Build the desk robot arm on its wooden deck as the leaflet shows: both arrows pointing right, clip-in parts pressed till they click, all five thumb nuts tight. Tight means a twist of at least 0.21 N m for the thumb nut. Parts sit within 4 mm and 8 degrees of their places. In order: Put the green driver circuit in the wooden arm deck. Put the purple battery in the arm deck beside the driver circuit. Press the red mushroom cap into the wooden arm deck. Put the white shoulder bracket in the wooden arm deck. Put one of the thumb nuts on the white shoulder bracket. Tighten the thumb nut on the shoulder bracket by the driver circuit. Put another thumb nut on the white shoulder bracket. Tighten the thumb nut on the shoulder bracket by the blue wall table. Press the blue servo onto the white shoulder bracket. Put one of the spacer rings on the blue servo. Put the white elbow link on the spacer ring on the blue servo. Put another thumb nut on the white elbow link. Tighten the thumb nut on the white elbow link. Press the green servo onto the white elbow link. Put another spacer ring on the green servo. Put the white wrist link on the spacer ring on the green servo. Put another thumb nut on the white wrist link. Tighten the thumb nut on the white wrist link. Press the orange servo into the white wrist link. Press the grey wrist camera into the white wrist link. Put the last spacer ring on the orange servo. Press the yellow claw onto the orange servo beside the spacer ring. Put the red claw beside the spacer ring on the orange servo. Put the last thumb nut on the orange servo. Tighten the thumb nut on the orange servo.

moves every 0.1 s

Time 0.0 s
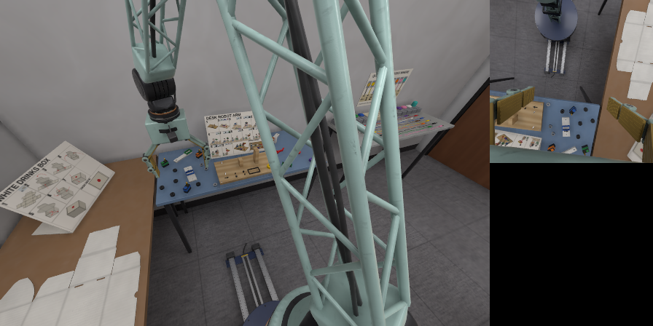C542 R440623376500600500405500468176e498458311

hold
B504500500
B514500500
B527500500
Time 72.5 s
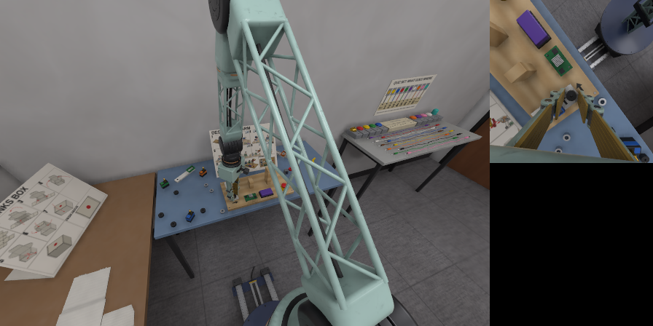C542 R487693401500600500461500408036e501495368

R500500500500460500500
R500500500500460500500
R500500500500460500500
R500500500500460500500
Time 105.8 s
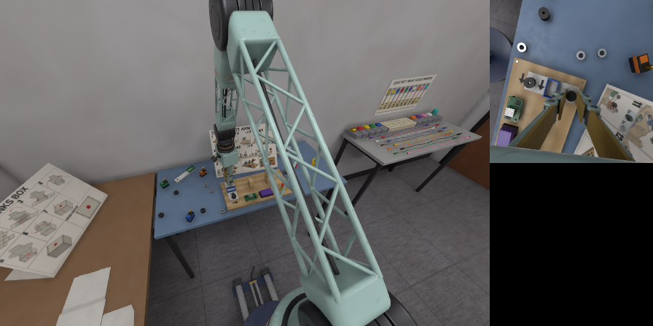C542 R478693427500600500458500591026e500504375

R500500500500540500500
R500500500500540500500
R500500500500540500500
R500500500500540500500
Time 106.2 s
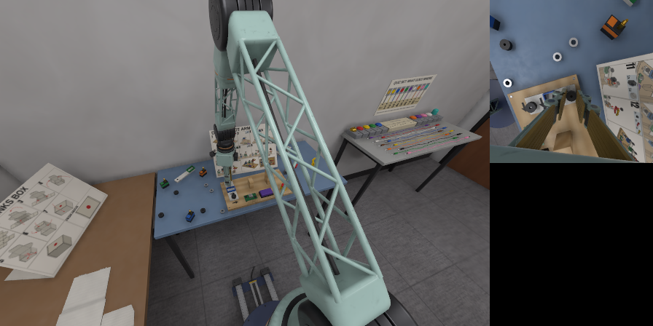C542 R478693427500600500517500599026e500504375

R500500500500540500500
R500500500499540500500
R500500500500540500500
R500500500500538500510
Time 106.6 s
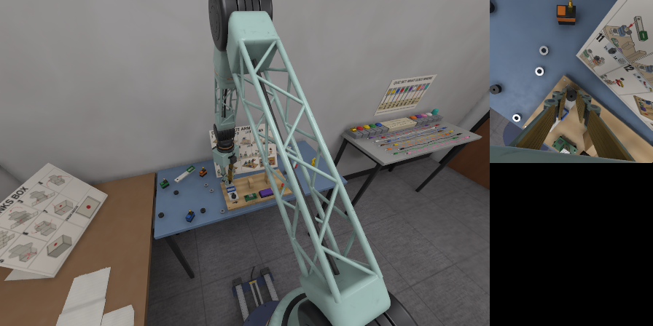C542 R478693427500600500570500572026e499504375

R500500500500524500500
hold
hold
hold
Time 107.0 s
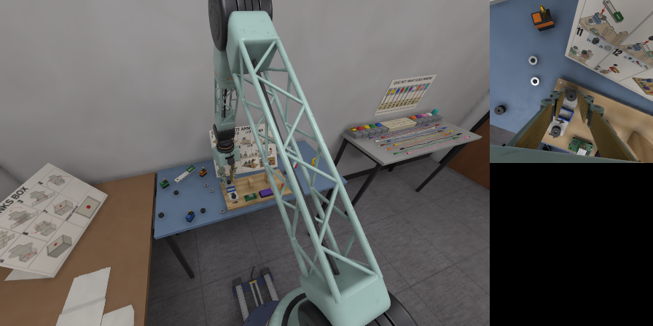C542 R478693427500600500583500555036e499504375

hold
R500500500500483500500
R500500500500466500500
R500500500500460500500
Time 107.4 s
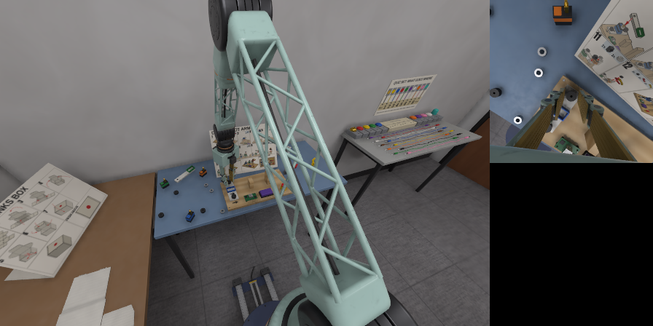C542 R478693427500600500562500579036e500504375

R500500500500460500500
R500500500499460500500
R500500500499460500500
R500500500500460500500
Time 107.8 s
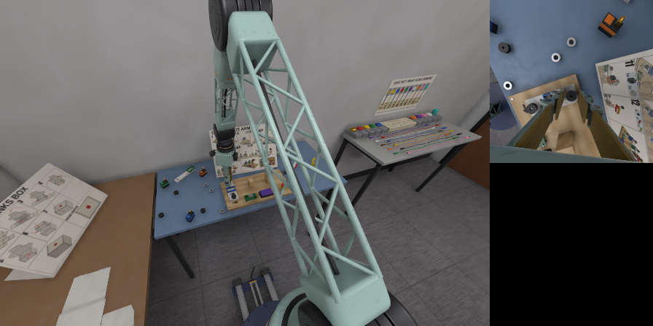C542 R478693427500600500507500600036e500505375

R500500500500460500500
R500500500500459500500
R500500500500460500500
R500500500500460500500
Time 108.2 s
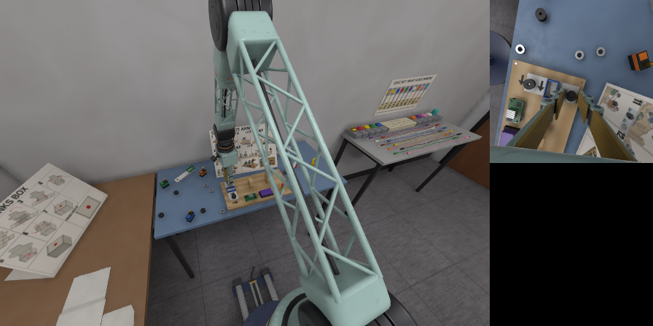C542 R478693427500600500449500586036e500505375

R500500500500460500500
R500500500500460500500
R500500500500460500500
R500500500500460500500
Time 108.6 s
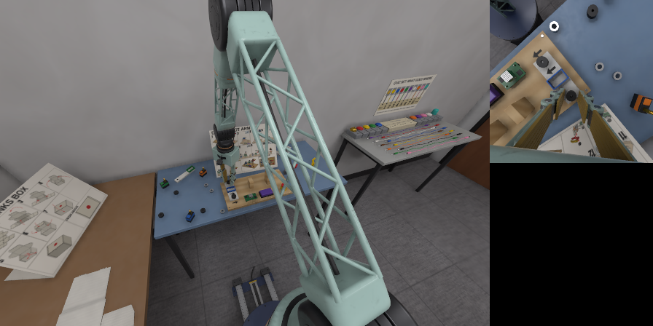C542 R478693427500600500409500541036e500504375

R500500500500460500500
R500500500500460500500
R500500500500460500500
R500500500500460500500
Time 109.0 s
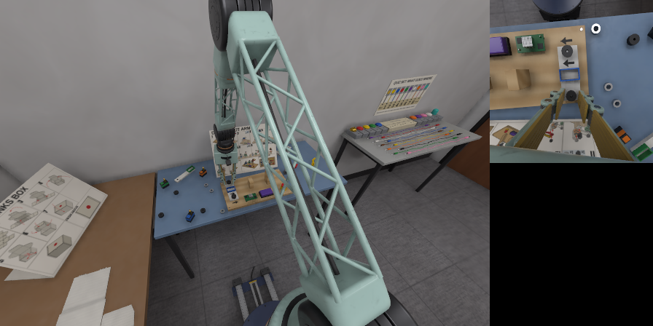C542 R478693427500600500402500482036e500504375

R500500500500460500500
R500500500500460500500
R500500500500460500500
R500500500500460500500
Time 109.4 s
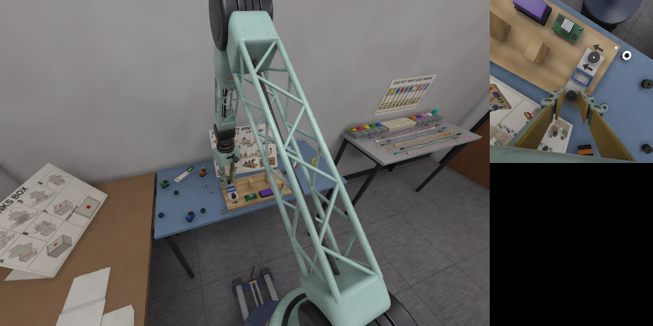C542 R478693427500600500429500430036e500504375

R500500500500460500500
R500500500500460500500
R500500500500460500500
R500500500500460500500
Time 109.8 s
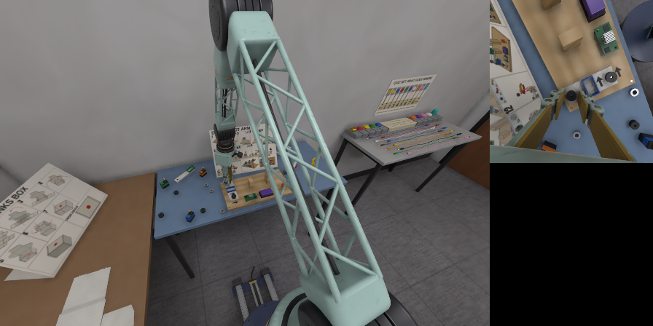C542 R478693427500600500481500402036e500504375

R500500500500460500500
R500500500500460500500
R500500500500460500500
R500500500500460500500
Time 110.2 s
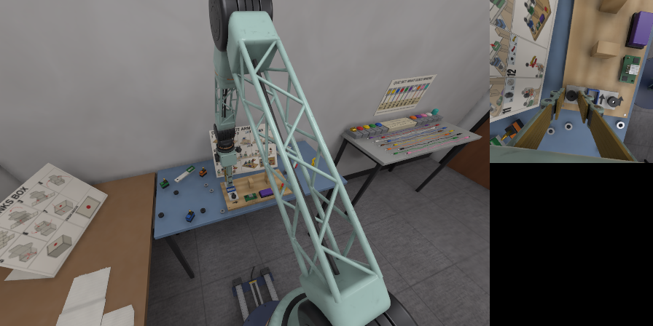C542 R478693427500600500541500409036e500505375

R500500500500460500500
R500500500500460500500
R500500500500460500500
R500500500500460500500
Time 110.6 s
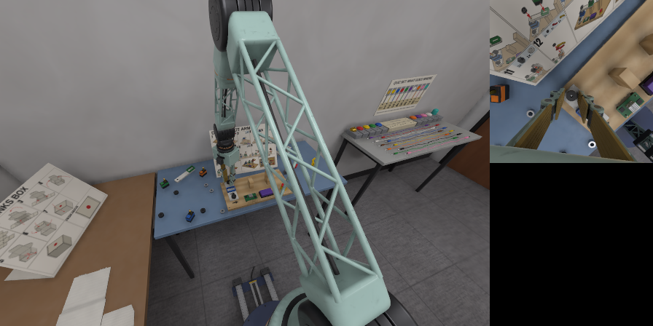C542 R478693427500600500585500448036e500505375

R500500500500460500500
R500500500500460500500
R500500500500460500500
R500500500500463500464
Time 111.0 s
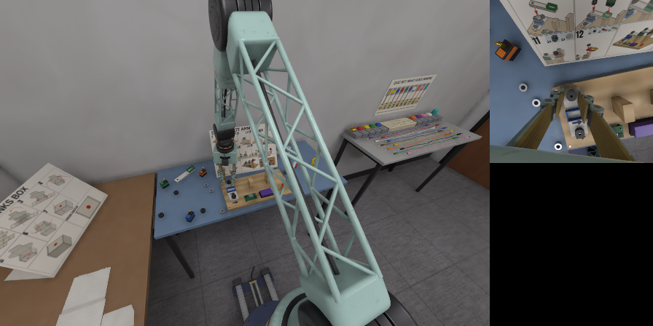C542 R478693427500600500600500505036e499505375

R500500500500477500500
hold
R501500500500499500500
hold
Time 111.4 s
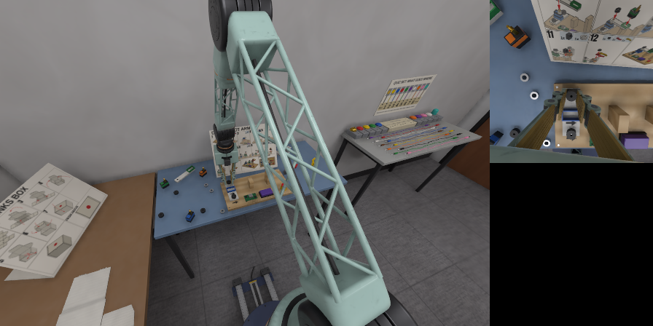C542 R478693427500600500598500519026e500505375

R500500500
hold
hold
R500500500500517500500
R500500500500534500500
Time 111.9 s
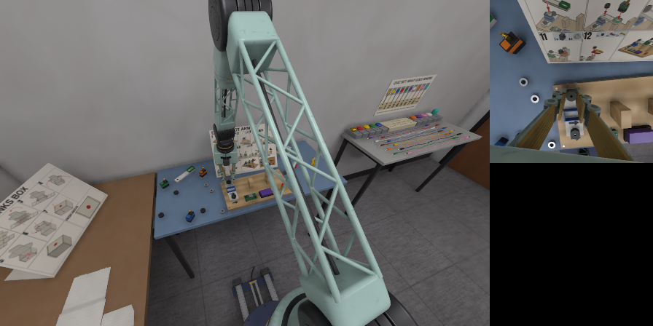C542 R478693427500600500600500502026e500505375

R500500500500540500500
R500500500500540500500
R500500500500540500500
R500500500500540500500
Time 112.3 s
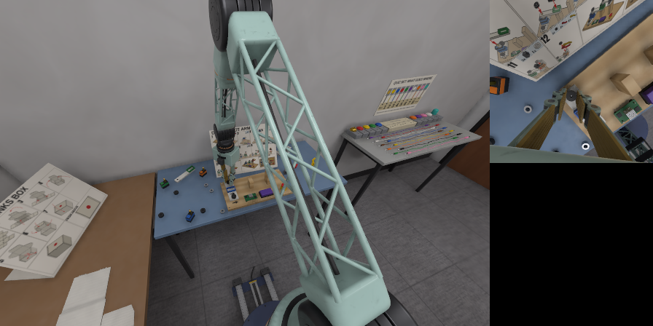C542 R478693427500600500583500445026e500505375

R500500500500540500500
R500500500500540500500
R500500500500540500500
R500500500500540500500
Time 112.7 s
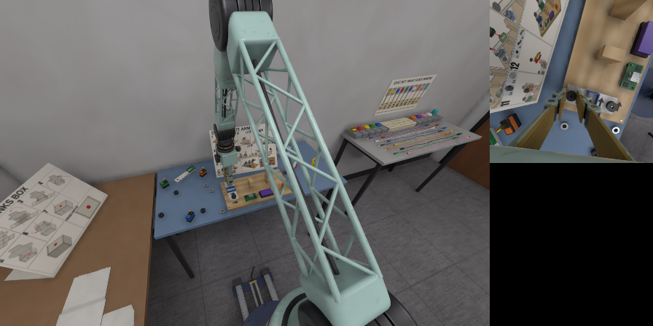C542 R478693427500600500537500407026e500505375

R500500500500540500500
R500500500500540500500
R500500500500540500500
R500500500500540500500
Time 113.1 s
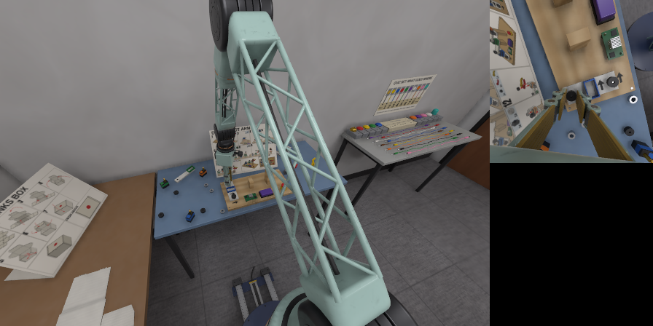C542 R478693427500600500478500402026e500505375

R500500500500540500500
R500500500500540500500
R500500500500540499500
R500500500500540499500
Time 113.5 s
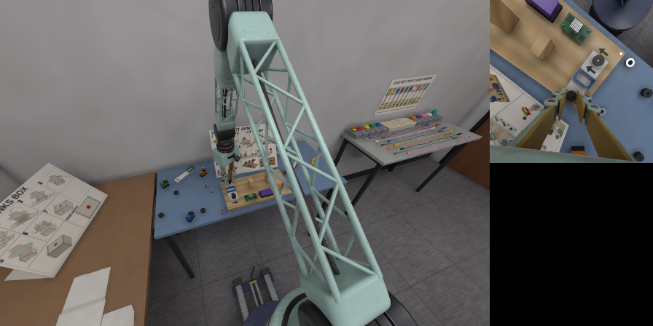C542 R478693427500600500427500432026e500505375

R500500500500540500500
R500500500501540500500
R500500500501541500500
R500500500500541500500
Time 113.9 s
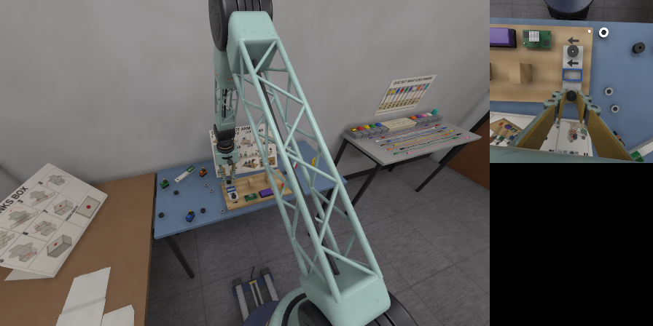C542 R478693427500600500401500486026e500504375

R500500500500540500500
R500500500500539500500
R500500500500540500500
R500500500500540500500
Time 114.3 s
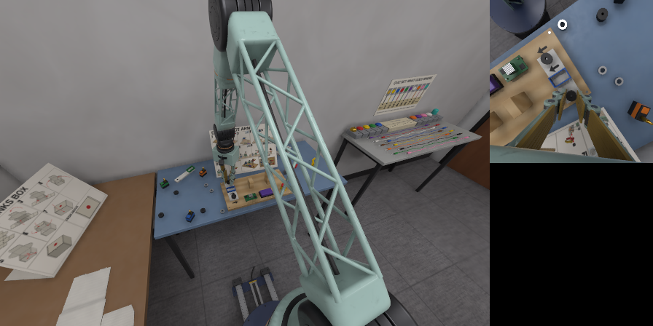C542 R478693427501600500410500544026e500505375

R500500500500540500500
R500500500500541501500
R500500500500541500500
R500500500500540500500
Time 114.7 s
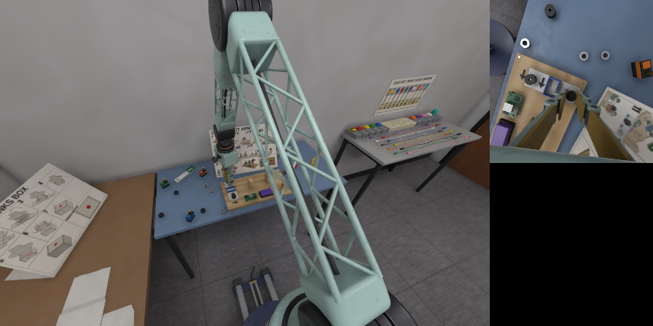C542 R478693427500600500452500587026e499505375

R500500500500540500500
R500500500500540500500
R500500500500540500500
R500500500500540500500
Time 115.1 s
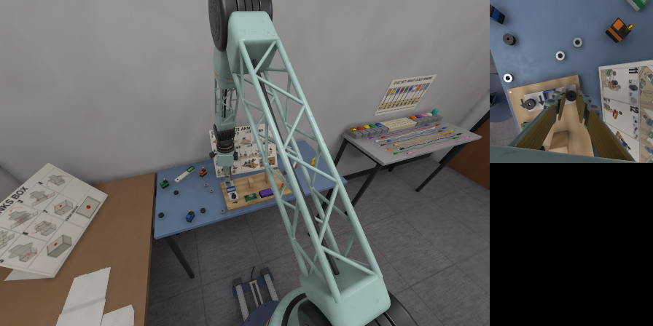C542 R478693427500600500509500600026e500505375

R500500500500540500500
R500500500500540500500
R500500500500540500500
R500500500500540500500
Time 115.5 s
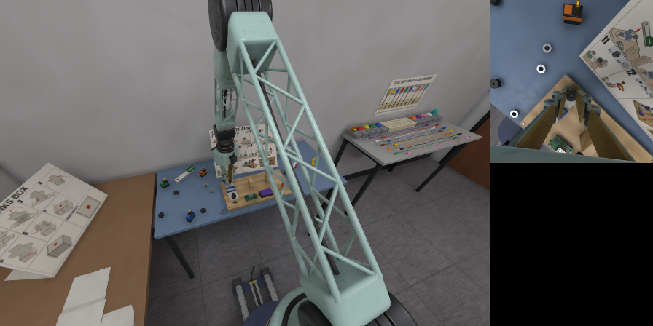C542 R478693427500600500564500577026e499505375

R500500500500537500510
R500500500500524500500
hold
hold
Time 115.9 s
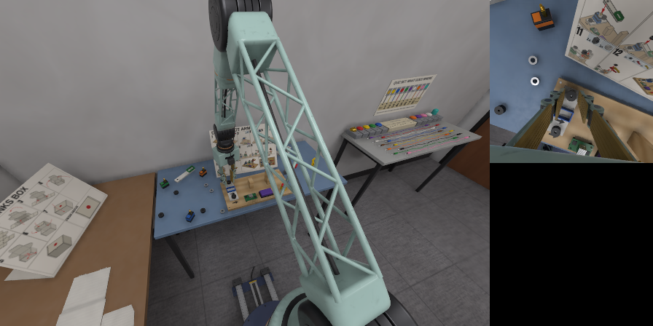C542 R478693427500600500583500555036e500505375

hold
hold
R500500500500483500500
R500500500500466500500
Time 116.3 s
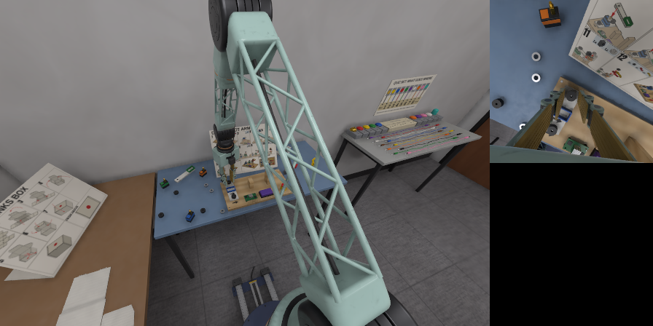C542 R478693427500600500573500568036e500505375

R500500500500458500500
R500500500500458500500
R500500500500459500500
R500500500500459500500
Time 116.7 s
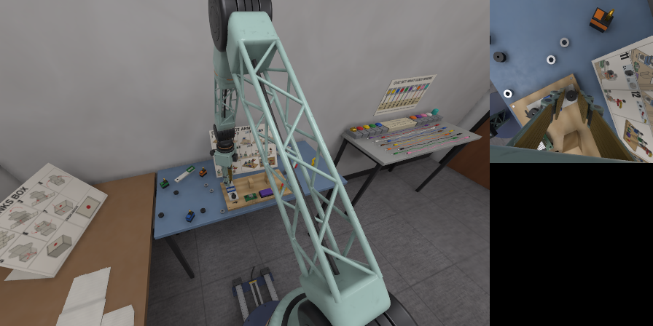C542 R478693427500600500519500598036e499505375

R500500500500458500500
R500500500500458500500
R500500500500459500500
R500500500500459500500
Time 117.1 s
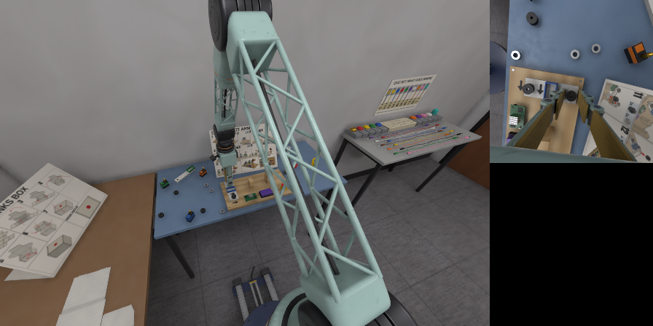C542 R478693427500600500458500591036e499505375

R500500500500459500500
R500500500500459500500
R500500500500459500500
R500500500499459500500
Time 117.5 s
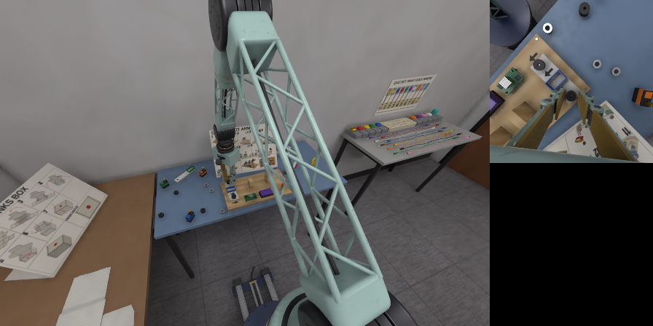C542 R478693427500600500413500550036e500505375

R500500500499459500500
R500500500500459500500
R500500500500464500464
R500500500500479500500
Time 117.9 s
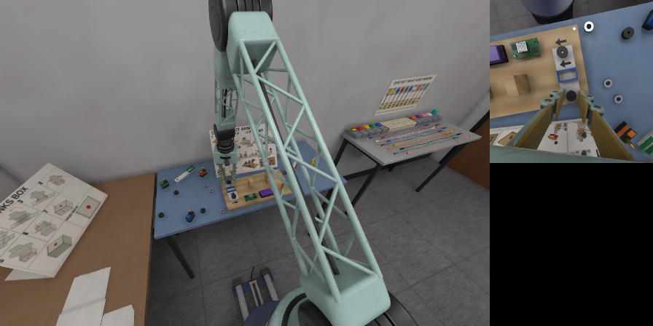C542 R478693427500600500400500496034e500505375

hold
hold
hold
hold
hold
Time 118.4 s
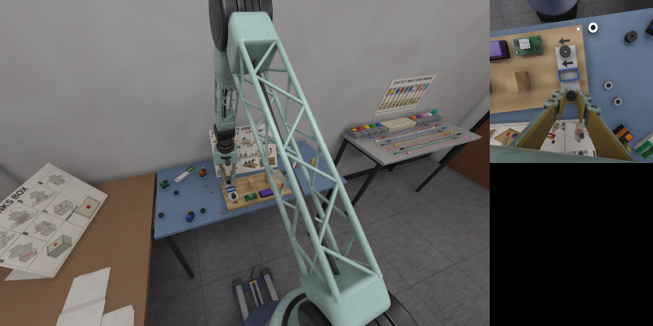C542 R478693427500600500400500495026e500505375

hold
R500500500500517500500
R500500500500534500500
R500500500500541500500
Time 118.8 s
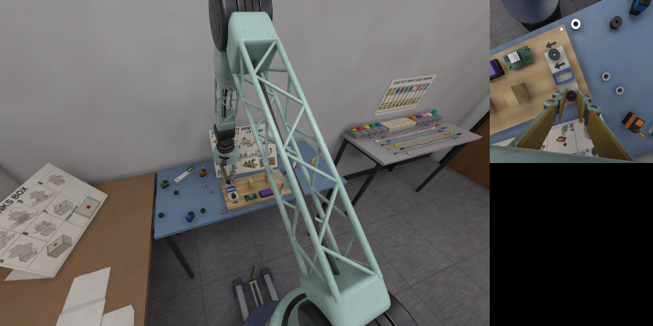C542 R478693427500600500404500527026e500505375

R500500500500541500500
R500500500500541500500
R500500500500541500500
R500500500500541500500
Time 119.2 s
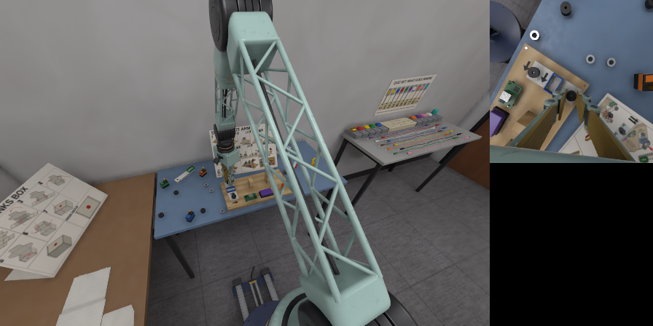C542 R478693427500600500437500578026e500505375

R500500500500541500500
R500500500500541500500
R500500500500537500500
R500500500500531500500
